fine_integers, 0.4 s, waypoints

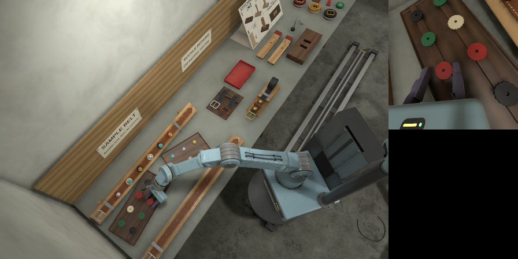R 844 -90 26, 73 32 -60, 40 -92 -1, 45. Base. Camera 639 283 1419, -9 -44 -89, -96 29 -5
84365,-8997,2603,-26015,-5415,-12898,4499,0,0,0

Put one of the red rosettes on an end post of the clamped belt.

84367,-8991,2608,-26096,-5474,-12860,3199,0,-1,0
